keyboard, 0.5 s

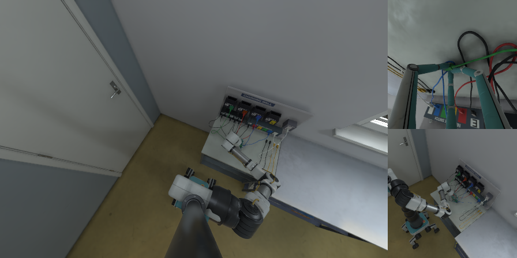R 429 1168 373, 48 87 7, -13 0 99, 8, tips 0 -15 196, -6 4 197, -10 0 201. Base. Camera 1942, 0 91 42, 100 0 0

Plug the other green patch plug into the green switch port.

> r21 s1 z74 thumb 0 -2 4 index 5 3 11 middle -3 2 10
